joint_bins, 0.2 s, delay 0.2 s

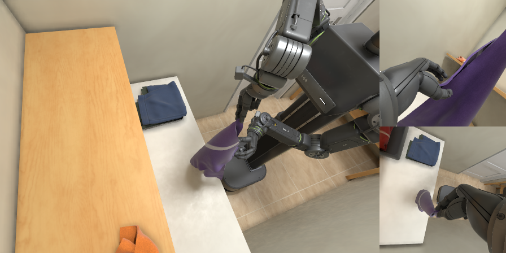R joints 132 -4 -127 68 144 -80 169, 526 62 560, 27 51 -82, -39 -72 -57, 0, tips 8 32 105, 19 39 104, 6 42 107, -8 36 47, -18 35 43. L joints -7 -1 -38 109 -90 -71 152, 473 98 347, 99 -3 -13, -6 -98 -17, 28, tips 13 -18 105, 20 -58 106, 5 -59 105, -9 -34 55, -18 -33 50. Torso joints 945. Base. Camera 809 244 980, -27 -40 -87, -93 33 14

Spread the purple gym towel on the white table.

128 128 128 128 128 128 128 0 128 128 128 128 128 128 128 128 128 128 128 128 128 128 128 128 128 128 128 128 128 128 38 128 126 128 128 132 128 128 131 128 128 128 128 128 128 128 128 128 128 128
